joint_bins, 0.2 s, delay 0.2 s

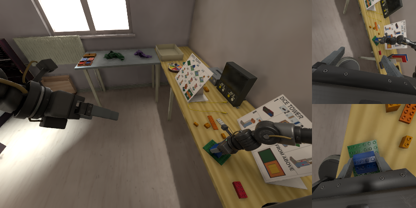R joints 66 75 -106 114 -32 -22 -91, 417 -425 33, 35 17 -92, 43 -90 0, 62. L joints 163 29 -147 144 -5 3 -9, 382 98 449, 30 -60 -74, -51 -76 41, 110. Torso joints 776. Base. Camera 132 -15 698, 73 -13 -67, -18 -98 0

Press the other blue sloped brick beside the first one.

125 126 127 125 131 128 126 121 128 127 129 128 128 128 129 255 128 128 128 128
